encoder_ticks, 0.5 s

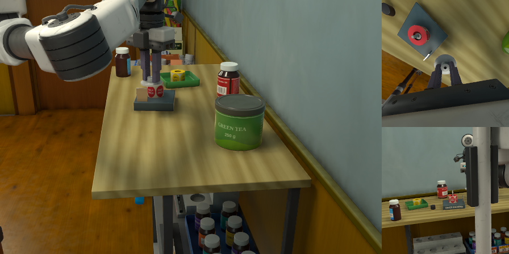R joints 71 94 -71 133 106 -101 -154, 571 -27 106, 0 0 -100, 62 -78 0, 19. Torso joints 467. Base. Camera 348 -1009 394, 29 87 -39, 95 -31 1
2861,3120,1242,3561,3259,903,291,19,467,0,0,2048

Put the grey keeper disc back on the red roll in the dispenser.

2681,3166,1229,3490,3272,922,318,9,467,0,0,2048
